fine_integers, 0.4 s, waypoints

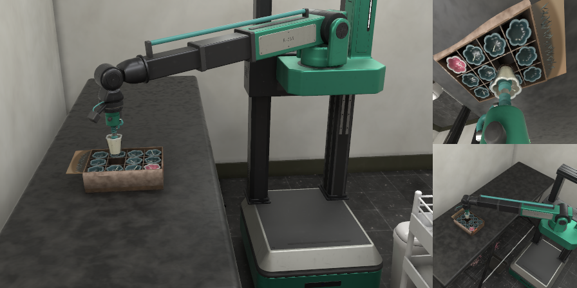R 401 -705 773, 0 0 -100, -21 -98 0, 0. Camera 1777 -527 1314, -92 8 -38, 9 100 -1
40103,-70453,77309,-31213,3245,38,0

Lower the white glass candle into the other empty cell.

40085,-70399,74562,-31223,3235,36,0
